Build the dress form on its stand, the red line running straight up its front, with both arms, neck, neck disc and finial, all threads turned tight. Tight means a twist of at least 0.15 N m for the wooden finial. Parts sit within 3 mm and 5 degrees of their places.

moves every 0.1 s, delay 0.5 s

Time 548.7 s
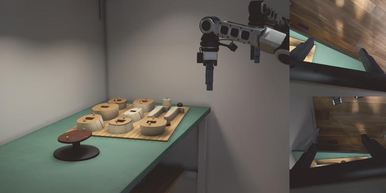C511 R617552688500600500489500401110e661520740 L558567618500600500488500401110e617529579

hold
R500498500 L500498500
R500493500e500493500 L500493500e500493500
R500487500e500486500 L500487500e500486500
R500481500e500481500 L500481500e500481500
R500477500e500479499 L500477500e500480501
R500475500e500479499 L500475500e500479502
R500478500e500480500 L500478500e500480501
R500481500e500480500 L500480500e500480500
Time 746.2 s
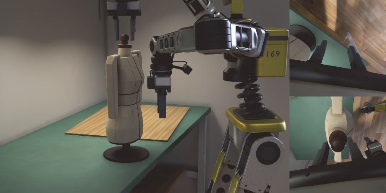C511 R483524615500600500599500485045e530464669 L514580569500600500504500400052e542514504

R500500500500444500500
R500500500500444500500e492509505
R500500500500443500500
R500500500500443500500
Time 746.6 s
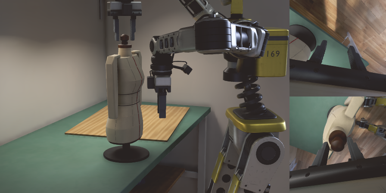C511 R483525614500600500586500551045e525469673 L514580569500600500504500400052e542514504

R500501501500444500500
R500500500500444500500
R500500499500443500500e493509503
R500500500500443500500
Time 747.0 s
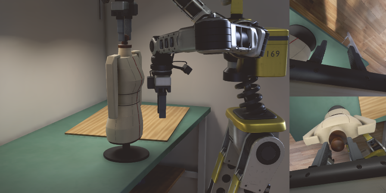C511 R483524614500600500517500598045e521473676 L514580569500600500504500400052e542514504

R500500500500443500500
R500500500500444500500
R500500500500444500500
R500501500500443500500e495508501
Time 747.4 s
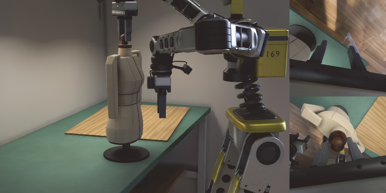C511 R483524614500600500437500577045e517478678 L514580569500600500504500400052e542514504

R500501500500443499500
R500500500500444499500
R500500500500444500500
R500500500500443500500
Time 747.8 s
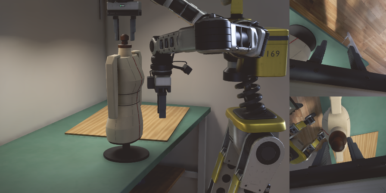C511 R483524614500600500400500502045e513483679 L514580569500600500504500400052e542514504

R500500500500443500500e497506499
R500500500500444500500e501499500
R500500500500451500500
R500500500500460500460e500500500
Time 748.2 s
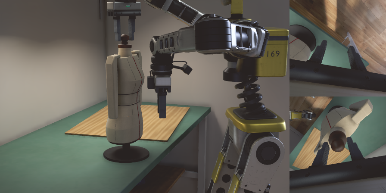C511 R483525614501600500426500433045e512486679 L514580569500600500504500400052e542514504

R500500500500476500460
R500500500500492500467
hold
R500500500500502500500
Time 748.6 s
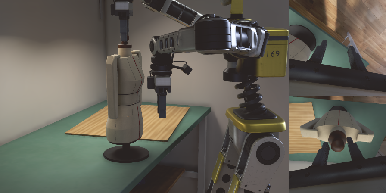C511 R483525615500600500502500400045e511488679 L514580569500600500504500400052e542514504

R500500500500514500500
R500501500500530500500
R500501500500543500500
R500502500500552500500
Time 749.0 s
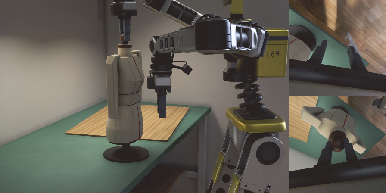C511 R483525615500600500540500408029e511488679 L514580569500600500504500400052e542514504

R500502500500555500500
R500502500500556500500e506490500
R500502500500557500500
R500502500500557500500
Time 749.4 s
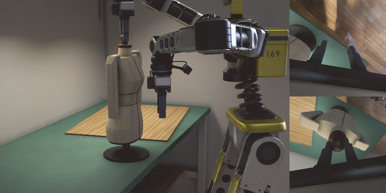C511 R483525615500600500509500400029e511487679 L514580569500600500504500400052e542514504

R500502500500556500500
R500502500500556500500e507488499
R500502500500557500500
R500502500500557500500
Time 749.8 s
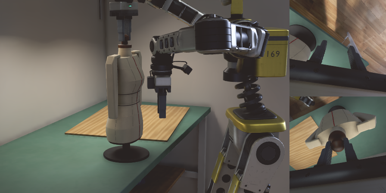C511 R483525615500600500432500426029e514483679 L514580569500600500504500400052e542514504

R500502500501556500500
R500502500501556500500
R501502500500557500500e511487496
R501502500500557500500
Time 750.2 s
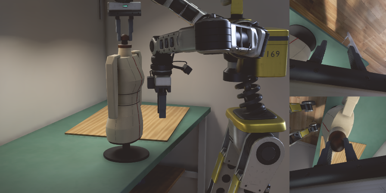C511 R483525615500600500400500503029e516478678 L514580569500600500504500400052e542514504

R500502500501556500500
R500502500501556500500
R500502500500557500500
R500502500500557500500e513488491
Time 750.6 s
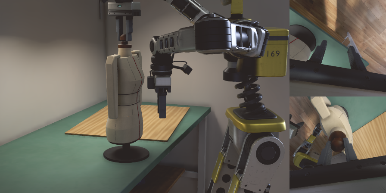C511 R483525614500600499437500578029e520474677 L514580569500600500504500400052e542514504

R501502500500556500500
R501502500500556500500
R500502500500556499500e505497494
R500502500500556499500e499501498
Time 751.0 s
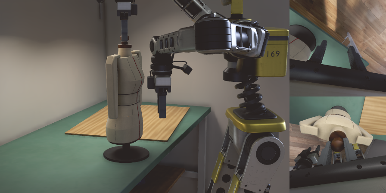C511 R483525614500600500518500598029e524469674 L514580569500600500504500400052e542514504

R500502500500549500500
R501502500500539500500
R500502500500523500500
R500502500500508499500
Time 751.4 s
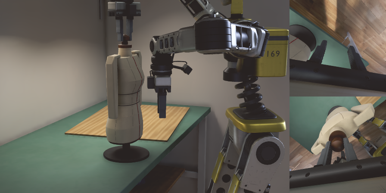C511 R483525615499600500586501550029e529465670 L514580569500600500504500400052e542514504

hold
R501502500500500500500
hold
hold
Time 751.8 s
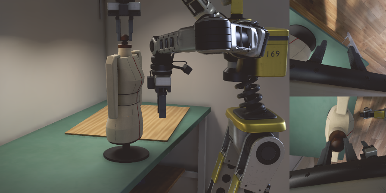C511 R483525615499600500600501490029e530464669 L514580569500600500504500400052e542514504

R500500500500500500500
hold
hold
hold
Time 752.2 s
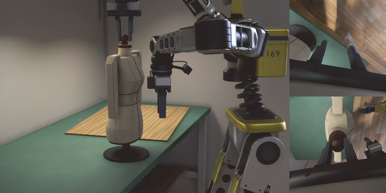C511 R483525615499600500598501482029e531464669 L514580569500600500504500400052e542514504

R500500500500500500516
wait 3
R500500500500499500500
R500500500500488500500
R500500500500473499500
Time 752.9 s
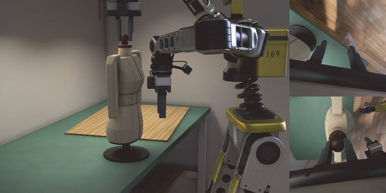C511 R483525615499600500598501482045e531464669 L514580569500600500504500400052e542514504

R500500500500459499500
R500500500500449500500
R500500500500445501500
R500500500500444500500
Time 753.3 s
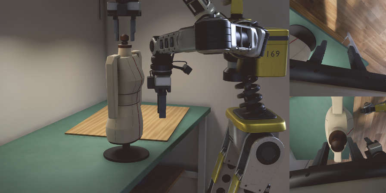C511 R483525615499600500599501489045e530464669 L514580569500600500504500400052e542514504

R500500500500443500500
R500501500500443500500e491509506
R500501500500444500500
R500500500500444500500
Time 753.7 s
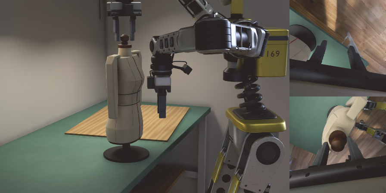C511 R483525614500600500582500558045e525468673 L514580569500600500504500400052e542514504

R500500500500443500500
R500500500500443500500
R500500500500444500500e493509502
R500500500500444500500
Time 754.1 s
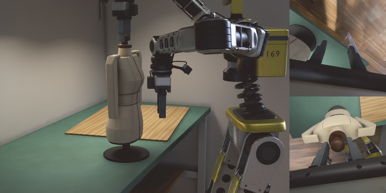C511 R483525614500600500510500600045e521473676 L514580569500600500504500400052e542514504

R500500500500443500500
R500500500500443500500
R500500500500444500500
R500500500500444500500e495508500
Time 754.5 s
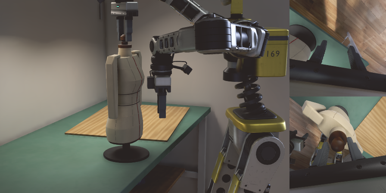C511 R483525615500600500431500572045e517478678 L514580569500600500504500400052e542514504

R500500500500443500500
R500500500500443500500
R500501500500443500500
R500500500500443500500
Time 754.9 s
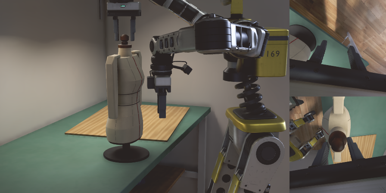C511 R483525615500600500400500494045e513483679 L514580569500600500504500400052e542514504

R500500500501444500500e497506498
R500500500501444500500e500500499
R501500499500449500500e501497500
R500500500500458500460
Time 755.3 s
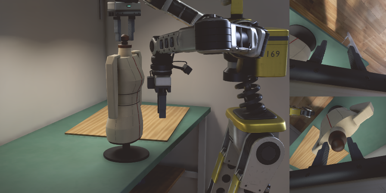C511 R483525615500600500431500427045e512486679 L514580569500600500504500400052e542514504

R500500500500473500460
R500500500500489499461
hold
R500500500500501500500
